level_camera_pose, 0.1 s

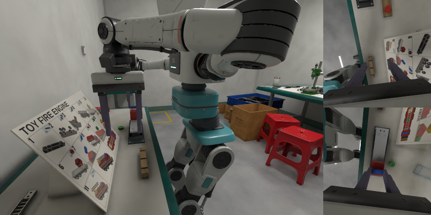R -166 258 847, 0 100 0, -98 0 -17, 43. L -113 194 401, 0 100 -1, -98 0 -18, 77. Base. Camera 395, 0 30 95, 100 1 0
R459564462500600500402500483043 L472549350500600499402500482077 B500500500

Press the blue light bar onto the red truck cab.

R458566462500600500402500482033 L472548350
